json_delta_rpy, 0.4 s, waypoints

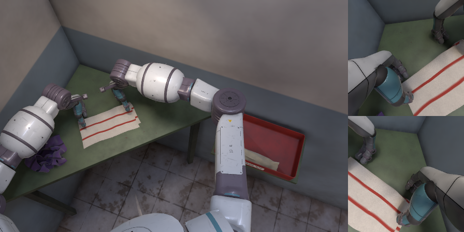R 816 -114 40, -41 -1 -91, 90 13 -41, 80, tips 21 10 153, 30 110 154, 6 110 154. L 809 84 39, -42 0 -91, -90 11 42, 46, tips 21 -25 153, 30 -91 154, 6 -91 154. Base. Camera 111 -87 1286, 40 -16 -90, -38 -92 0

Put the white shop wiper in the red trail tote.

{"right": {"position": {"x": -0.1, "y": 4.5, "z": 30.6}, "rotation": {"roll": 2.6, "pitch": -3.7, "yaw": 7.9}, "grip": 0.64, "thumb": {"thumb_x": 0.1, "thumb_y": 0.1, "thumb_z": 0.0}, "index": {"index_x": 0.0, "index_y": -4.4, "index_z": -0.1}, "middle": {"middle_x": 0.0, "middle_y": -2.7, "middle_z": -0.1}}, "left": {"position": {"x": 2.6, "y": 2.0, "z": 24.3}, "rotation": {"roll": -0.2, "pitch": -2.1, "yaw": -0.3}, "grip": 0.39, "thumb": {"thumb_x": 0.1, "thumb_y": -0.1, "thumb_z": 0.1}, "index": {"index_x": 0.0, "index_y": -0.1, "index_z": 0.0}, "middle": {"middle_x": 0.0, "middle_y": 0.5, "middle_z": -0.1}}, "base": {"forward": -0.1, "left": 0.1, "turn_left": 0.0}}
